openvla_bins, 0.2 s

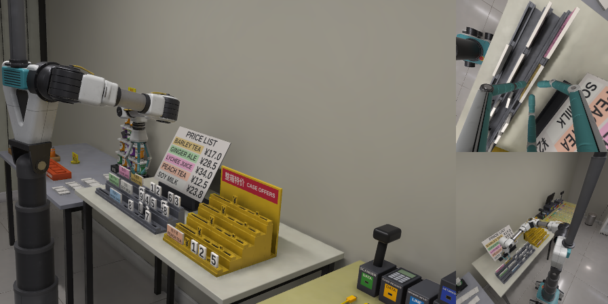R -422 91 2167, -6 97 24, 78 -11 62, 29, tips 0 -21 199, 18 10 199, -18 10 200. Base. Camera 774, 6 -97 -24

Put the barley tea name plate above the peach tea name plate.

127 139 132 127 129 128 39 128 129 128 127 128 128 129 128 128 128 128 128
